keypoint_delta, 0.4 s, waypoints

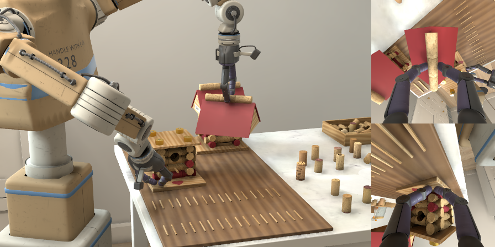R -83 622 1535, 20 75 63, -95 1 30, 3, tips 0 -10 146, 0 10 146. L 116 426 1677, 1 100 0, -32 0 -95, 15, tips 0 15 145, 0 -16 146. Base. Camera 658, 0 29 96, 100 1 0

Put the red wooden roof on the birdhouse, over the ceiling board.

R499505499503502498494502501t500497502i500500500 L471490490497500516499500484t500471483i500543472 B500500500
